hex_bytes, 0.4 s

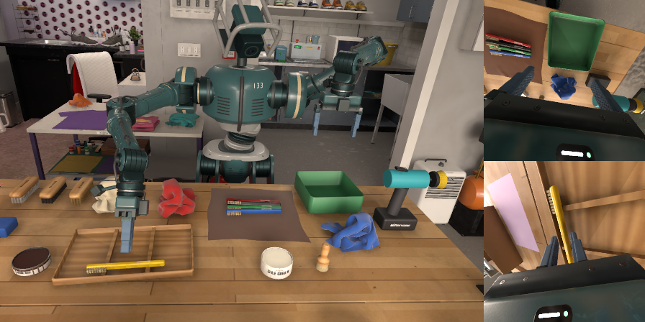R -249 544 637, 1 85 -52, -14 52 84, 24. L 305 340 968, 0 100 0, 100 0 3, 110. Base. Camera 604, 2 43 90, 100 -6 0

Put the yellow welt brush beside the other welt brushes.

804803906800800800C85800800800800800800000800800800
